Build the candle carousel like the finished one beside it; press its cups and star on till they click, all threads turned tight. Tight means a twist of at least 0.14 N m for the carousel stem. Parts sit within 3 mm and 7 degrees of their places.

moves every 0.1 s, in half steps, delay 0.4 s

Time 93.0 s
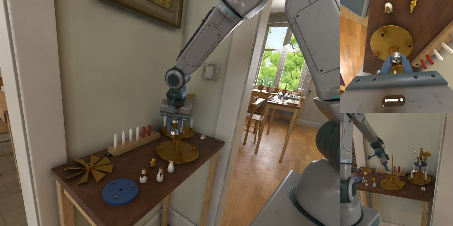C516 R505561411504595531401500513029e549445348

R502518499
R500506500
hold
hold
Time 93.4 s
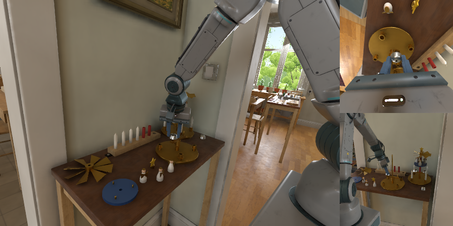C516 R505567411504595531401500513029e546447349

hold
R500500500500500500510
R500500500500500500506
hold
hold
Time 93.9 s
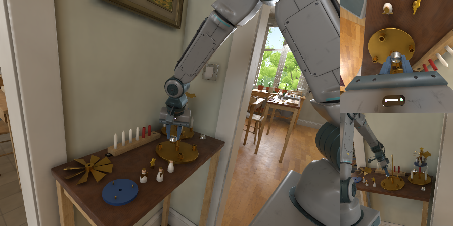C516 R505568411504595531401500513029e544448349

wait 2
R502472499500496500500
R509446499501492502507
R540436492503482501500
R575454485504474499500
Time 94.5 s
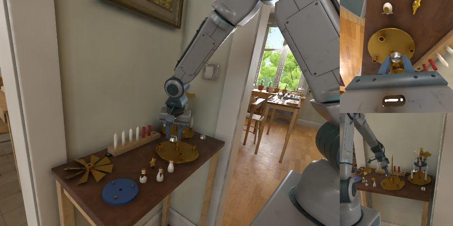C516 R505568411504595531401500513035e544448349

R600492487506470498500
R608526502506472501500
R595542537504472499500
R580540574504474499500
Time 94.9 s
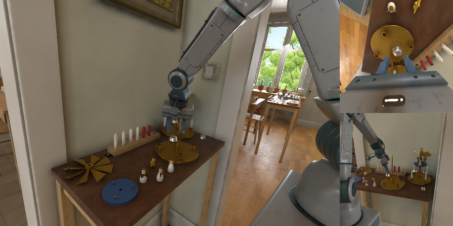C516 R507560410501595532400499506042e552443347

R560532602504474499500
R545524612504476502500
R537520618504478502500
R539520621504478502500
